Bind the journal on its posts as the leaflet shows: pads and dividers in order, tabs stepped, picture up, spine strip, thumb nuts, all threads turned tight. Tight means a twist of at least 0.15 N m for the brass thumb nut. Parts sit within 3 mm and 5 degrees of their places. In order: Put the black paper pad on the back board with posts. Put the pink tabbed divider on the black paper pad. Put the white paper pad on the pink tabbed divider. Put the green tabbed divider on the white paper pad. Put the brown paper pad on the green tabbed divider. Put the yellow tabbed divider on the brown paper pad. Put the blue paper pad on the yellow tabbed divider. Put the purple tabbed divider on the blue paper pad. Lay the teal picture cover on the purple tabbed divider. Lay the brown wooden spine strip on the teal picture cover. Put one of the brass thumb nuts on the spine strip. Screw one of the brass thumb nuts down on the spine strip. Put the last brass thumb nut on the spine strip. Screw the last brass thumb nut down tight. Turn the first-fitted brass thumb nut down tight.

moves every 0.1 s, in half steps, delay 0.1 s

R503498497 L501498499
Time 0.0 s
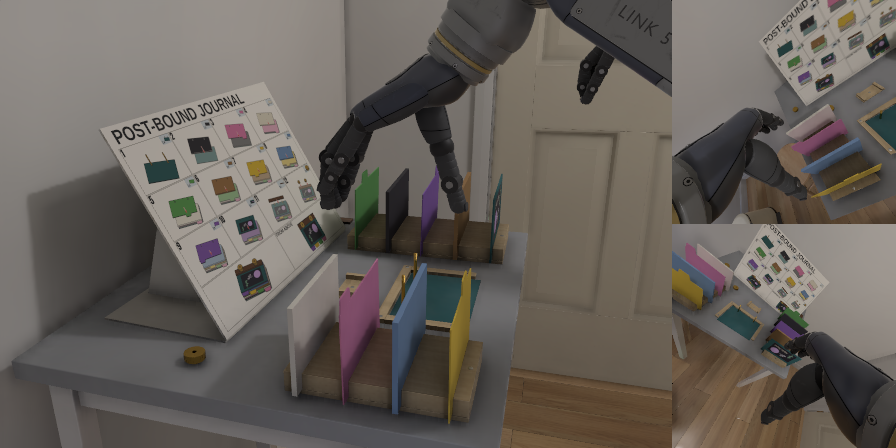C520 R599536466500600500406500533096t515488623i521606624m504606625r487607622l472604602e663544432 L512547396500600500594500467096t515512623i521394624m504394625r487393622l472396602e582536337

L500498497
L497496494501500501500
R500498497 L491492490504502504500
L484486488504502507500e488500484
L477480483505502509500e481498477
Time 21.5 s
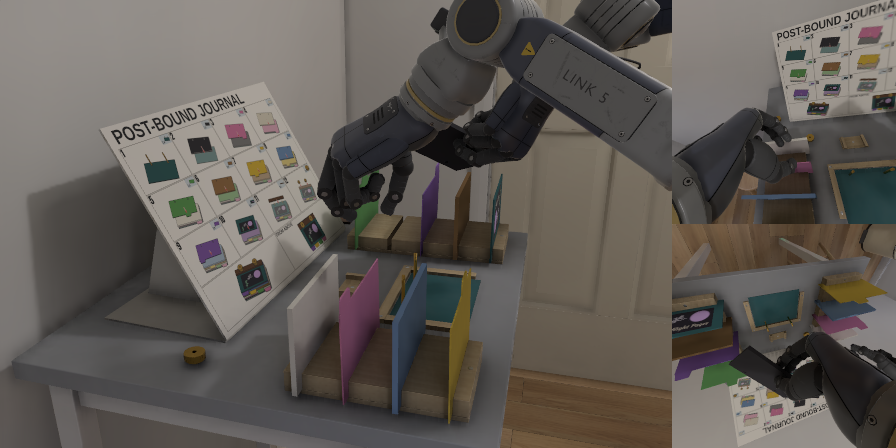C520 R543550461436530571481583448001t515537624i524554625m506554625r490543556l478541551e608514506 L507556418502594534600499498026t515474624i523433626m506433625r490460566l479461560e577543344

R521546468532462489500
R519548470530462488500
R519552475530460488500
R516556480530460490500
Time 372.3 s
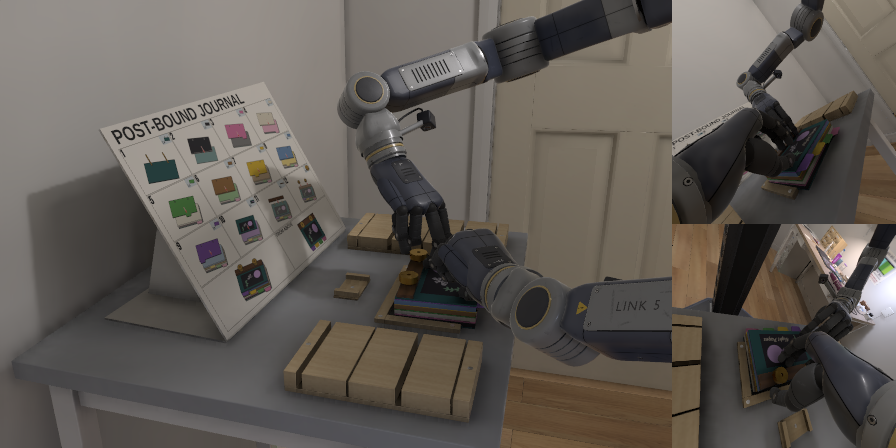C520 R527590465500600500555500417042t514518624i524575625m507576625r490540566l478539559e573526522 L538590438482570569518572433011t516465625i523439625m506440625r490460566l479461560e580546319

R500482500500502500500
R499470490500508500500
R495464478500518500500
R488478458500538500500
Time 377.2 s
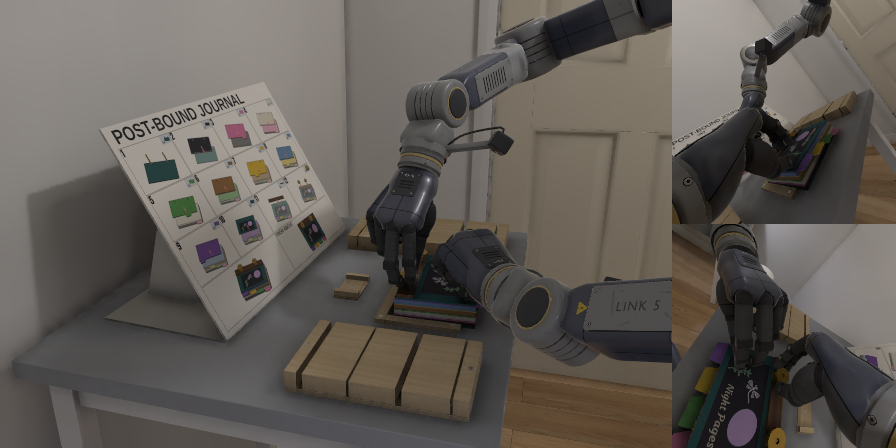C520 R522590445500600499445499416016t509530623i524558625m507563625r490542556l478541551e581527529 L538590438482570569518572433011t515466624i523439625m506440625r490460566l479461560e580546320

hold
L497516497
L496504493t498525502
L494488487
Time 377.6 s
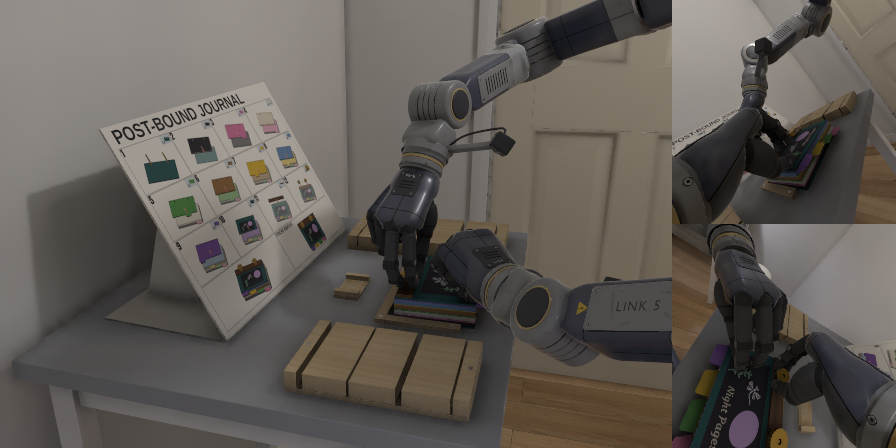C520 R522590445500600499445499416015t517530624i524557625m507563625r489542556l478541551e581527529 L538590438482570569518572433011t515466624i523439625m506440625r490460566l479461560e580546320

R495500504 L491468480t498523502
R495500504502502499500 L492458477t498517501
R495500504t505530487r500501500 L498468488t500503501
R496500506 Lt502484499
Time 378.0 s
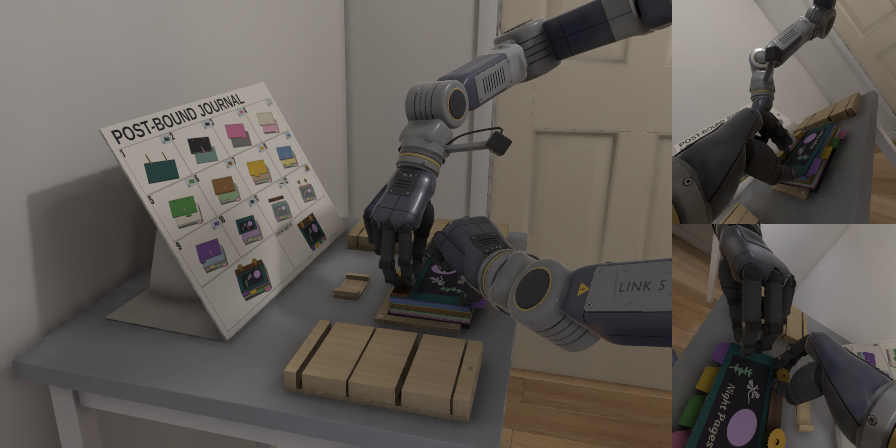C520 R521590446500600500445500416015t517530624i523557625m507563625r489542556l478541551e581526529 L536584434482571568519571432034t513488626i523439625m506440625r490460566l479461560e579540316

R494500506t498525489i498489495m498482491 Lt502480498
R496502512t493513494i498489495m499486494 Lt501484498
hold
Rt493513494i499487495m500487494
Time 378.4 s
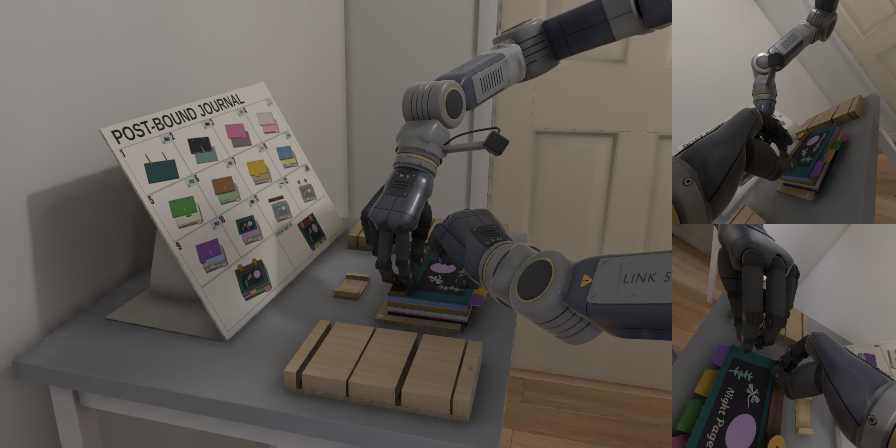C520 R520590445501600499445500416000t526548618i522554624m506558624r490543556l478541551e580527529 L536582433482571568519571432015t515469625i523439625m506440625r490460566l479461560e579539315

Ri499486495m499486494
Rt493513494
Rt492514493i497485494m500485493
Rt492515493
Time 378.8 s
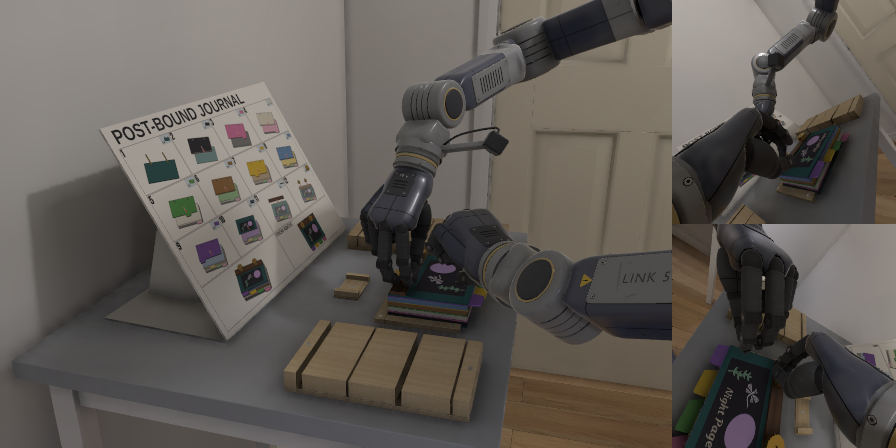C520 R520590445500600499445500417000t527548619i524554625m506557624r490543556l478541551e580527529 L536582433482571568519571432013t515468625i523439625m506440625r490460566l479461560e579539315

R500502513i496484494m499485493
Rt492516493m497484493
hold
Rt492517492i495483493m499484492
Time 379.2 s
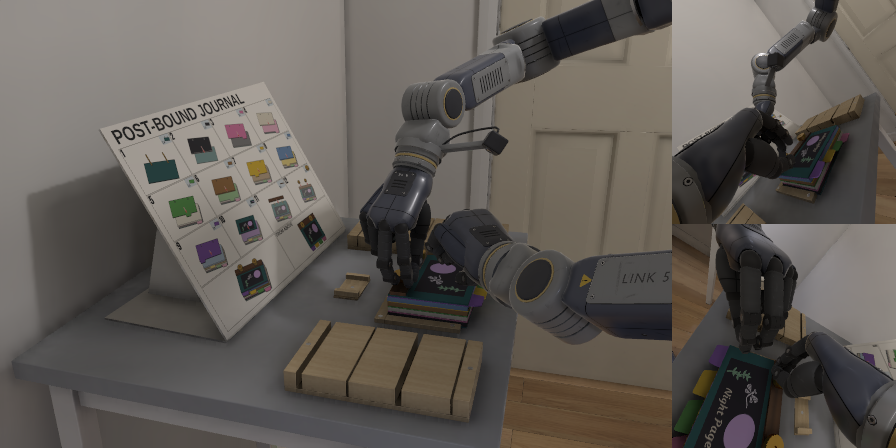C520 R520590445500600499445499417000t528548619i525554626m504556625r490543556l478541551e580527529 L536582434482571568519571432013t515468625i523439625m506440625r490460566l479461560e579539315

Ri495483492
Rt491518491m501484491
Rt492514493i492485493m498487493l500500501
Rt490498500i494499498m497498497r500500503l501499503
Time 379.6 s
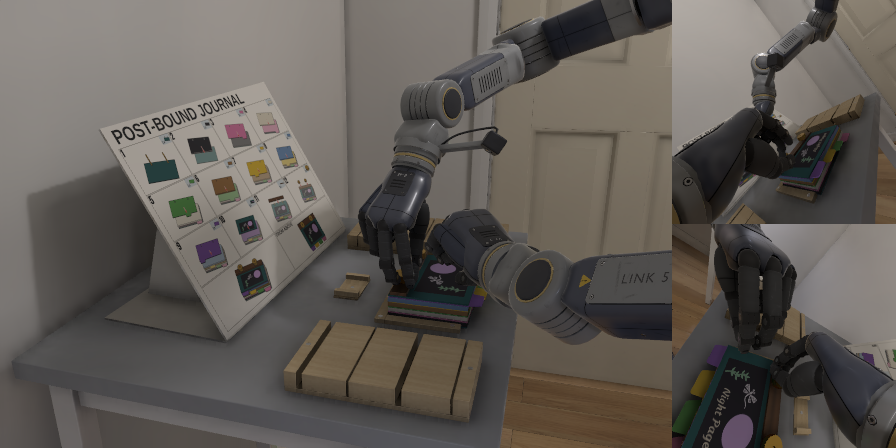C520 R519590445500600499445499417000t530547620i529554626m510556625r490543556l478541551e580527529 L536582434482571568519571432013t515468625i523439625m506440625r490460566l479461560e579539315

Rt487478504i496514500m498513500r500498505l501498507
Rt490471505i498518500m500517500r500497508l500499504
Rt488469506m500518501r500498506
Rt487468505i499509500m499509501r500499504l500500502
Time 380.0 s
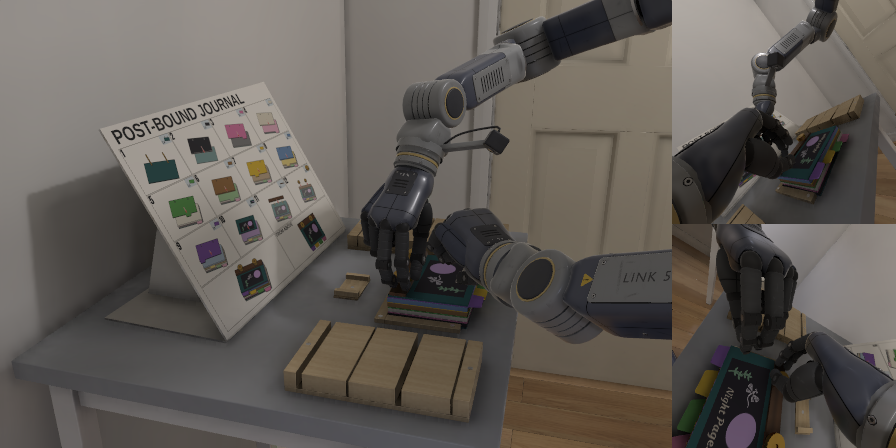C520 R520590446500600500444500417030t522527624i525571626m508573625r490540564l478540556e580526529 L536582434482571568519571432013t515468625i523439625m506440625r490460566l479461560e579539315

Rt489484501m499502500
Rt497499500i498503500m499499500
Rt500505500i499503500l501500501
Rt502507500l501500501
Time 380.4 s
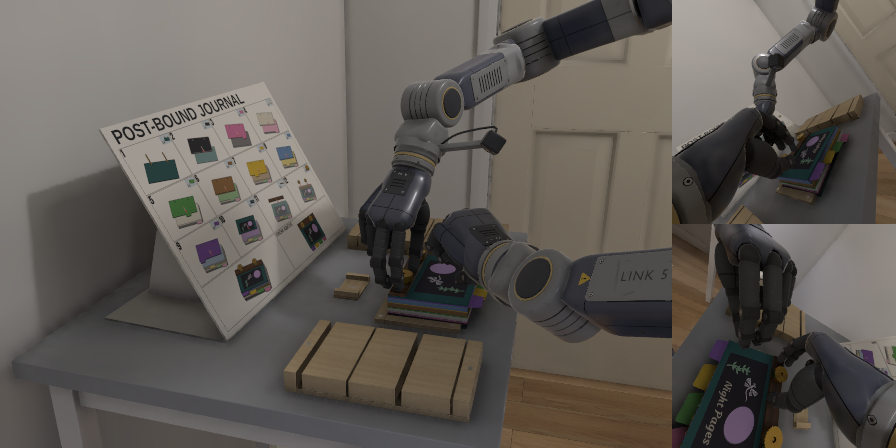C520 R520590447500600500444500417047t513513625i524574625m506575625r490540566l478540558e581526529 L536582434482571568519571432013t515468625i523439625m506440625r490460566l479461560e579539315

Rt502506500
Rt502505499
Rt501505499
Rt501504499
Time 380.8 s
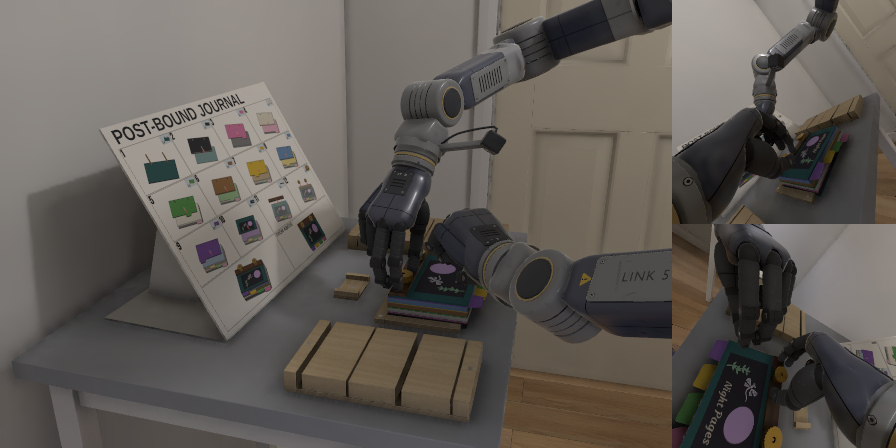C520 R519590447500600500444500417041t515519624i523576625m506575625r490540566l479540559e580526529 L536582434482571568519571432013t515468625i523439625m506440625r490460566l479461560e579539315

Rt500499500
R504494499e496492499 L503494495t500508500i500492500m500491500
R504484499e494486502 L501486485t500516500i500483500m500483500
R502470499i500499500e498482507 L501476470t500523500i500477500m500478500
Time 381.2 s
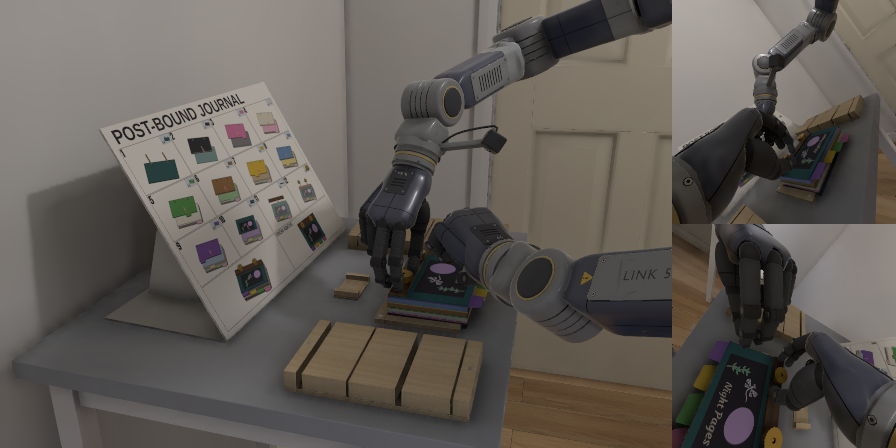C520 R520589447500600500445500417041t515520624i523576625m506575625r490540566l479540559e580526529 L536581433482571568519571432022t515472625i523435625m506434625r490460566l479461560e579538315

R503456501t500499500 L501466458m500484500
R510448518494500502500t500490500i500508500m500509500 L502460449
R525446542487500504500t500489500i500510500m500510500 L501458447
R535448562479500507500 L501458447
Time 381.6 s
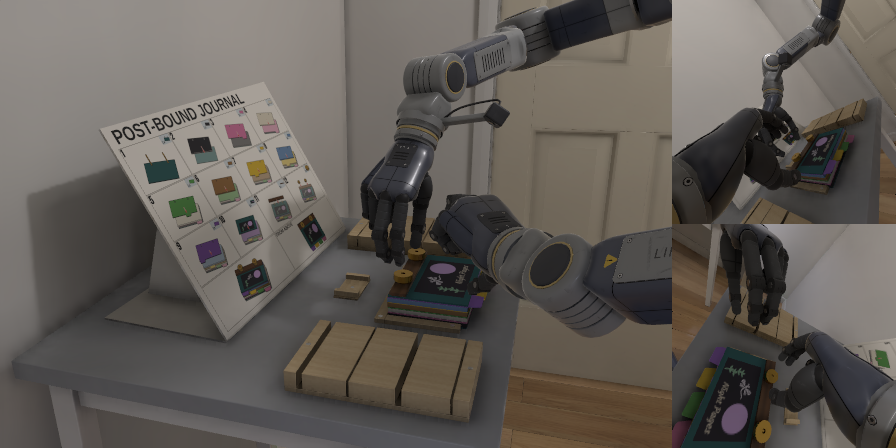C520 R521580449499600497445497417051t515514624i523580626m506580626r490540566l479540559e582522532 L536574423481571568519571432062t515492625i523415625m506415625r490460566l479461560e582529309

R541458573475500508500e607522551 L502458449
R542464577473500509500m500501500e616532537 L502462455e527452485
R542466575473500509500e616540520 L500470462
R544466574473498509500e611542505 L501478470
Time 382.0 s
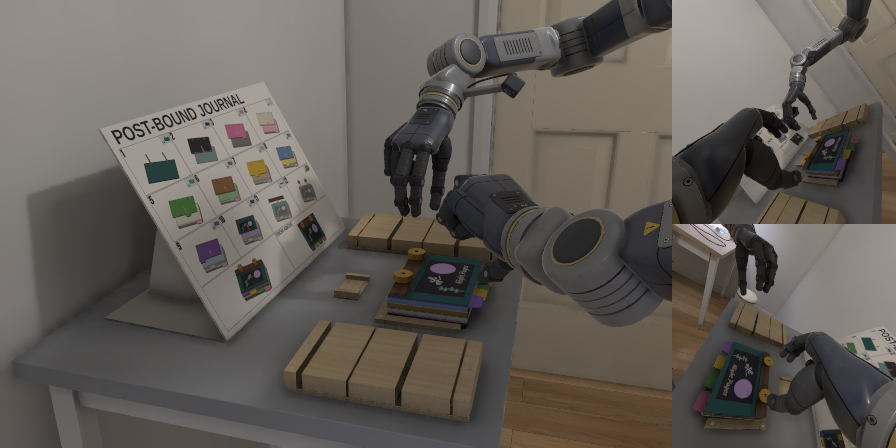C520 R529570464492597478445478419062t515508624i523585625m506585625r490540566l479540559e605526543 L536565412481571568519571432063t515492625i523415625m506415625r490460566l479461560e588515304

R542466575473498507500 L499484479
R537470568477500506500 L500490487
R531476555481500506500
R524482540486498503500
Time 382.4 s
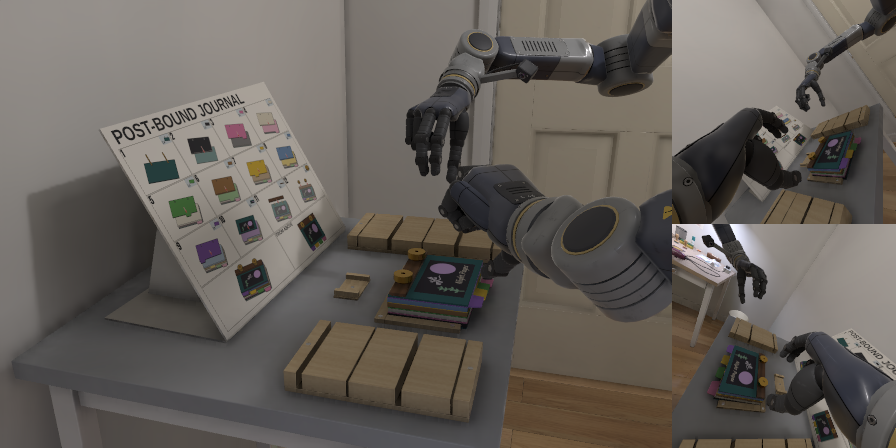C520 R537563479486591461447459425062t515508624i523585625m506585625r490540566l479540559e628535542 L536562408482571568519571432063t515492625i523415625m506415625r490460566l479461560e591510302

R518488528490498501500 L502500499
R510492518494500502500e514500497
hold
R503500501
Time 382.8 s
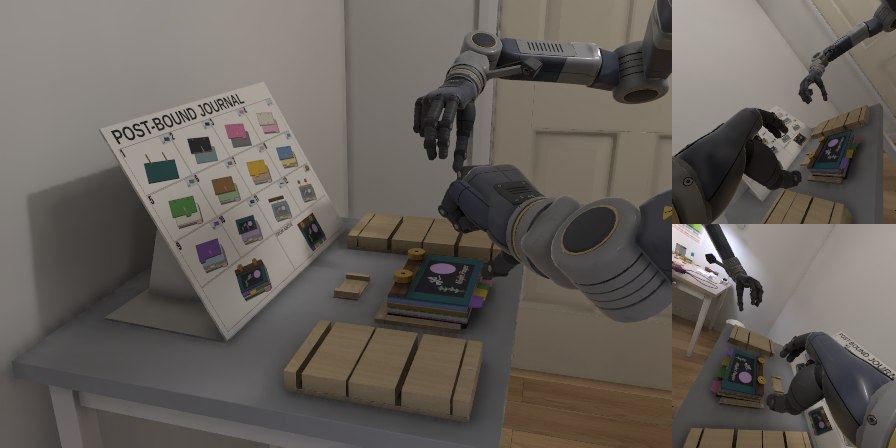C520 R540560485484588455449453428062t515508624i523585625m506585625r490540566l479540559e634538540 L535562408482571568519571432063t515492625i523415625m506415625r490460566l479461560e591510303

hold
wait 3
L501498497
hold
L501500497
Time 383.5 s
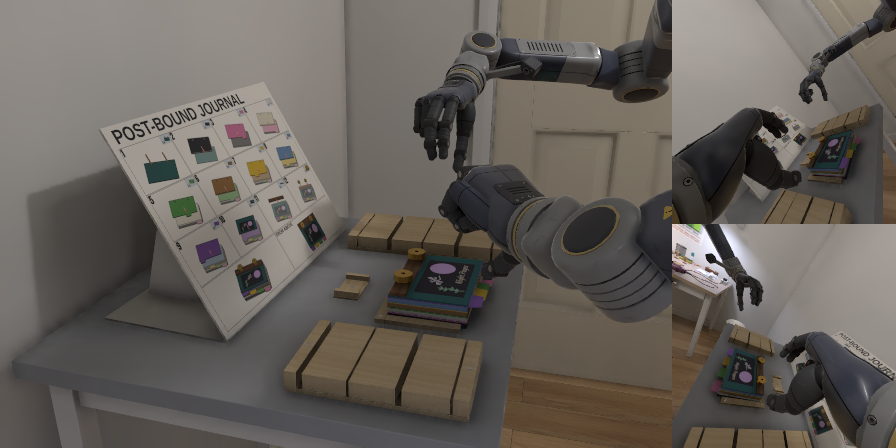C520 R540560485484588455448454428062t515508624i523585625m506585625r490540566l479540559e634538540 L535562408482571568519571432063t515492625i523415625m506415625r490460566l479461560e591510302

hold
hold
hold
hold
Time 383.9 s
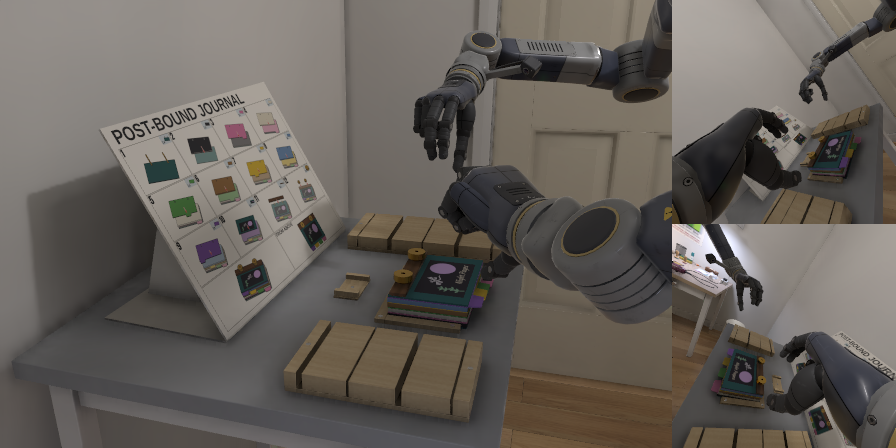C520 R540560485484588455448454428062t515508624i523585625m506585625r490540566l479540559e634538540 L535562407482571568519571432063t515492625i523415625m506415625r490460566l479461560e591510302

hold
hold
hold
hold
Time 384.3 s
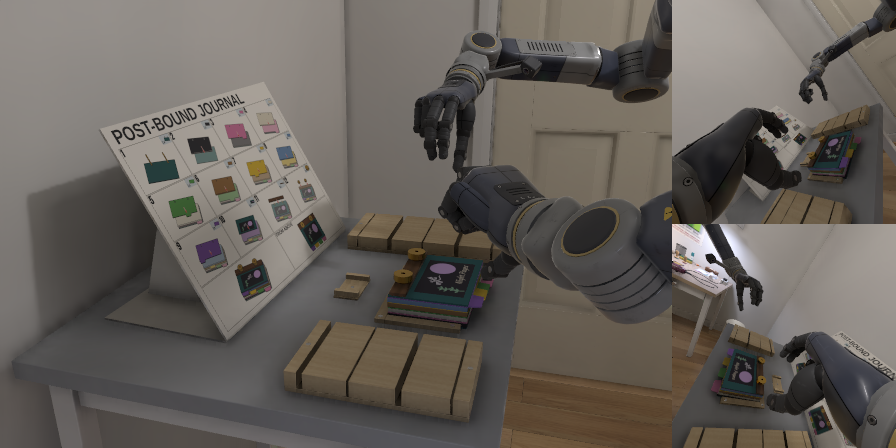C520 R540560485484588455448454428062t515508624i523585625m506585625r490540566l479540559e634538540 L535562408482571568519571432063t515492625i523415625m506415625r490460566l479461560e591510302

done
